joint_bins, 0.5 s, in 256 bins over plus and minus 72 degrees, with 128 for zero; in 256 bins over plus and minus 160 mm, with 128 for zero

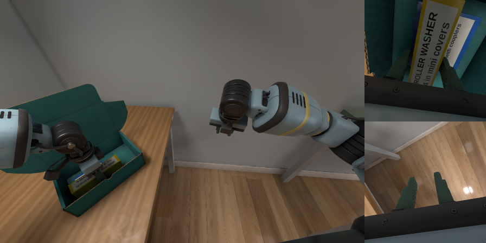R joints 101 42 -72 112 62 -103 91, 526 -223 952, 31 -18 -93, -46 -89 2, 32. L joints -41 138 42 108 -81 55 5, 474 268 845, -1 1 -100, 78 63 -1, 53. Torso joints 414. Base. Head -8 42. Camera 193 -12 1328, 74 -10 -67, -14 -99 0

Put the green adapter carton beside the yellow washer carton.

128 128 128 128 128 128 128 75 149 123 134 130 150 159 113 130 128 128 128 128 128 128
